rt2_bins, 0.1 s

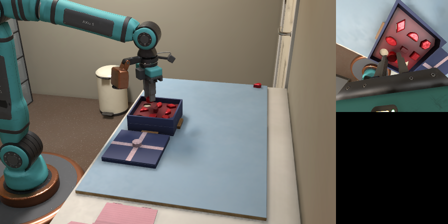R 610 112 104, 1 -1 -100, 80 -60 1, 26. Base. Camera 1129 -1039 695, -32 83 -46, 93 36 -1

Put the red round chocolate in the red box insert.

0 126 130 128 129 128 127 199 128 128 128
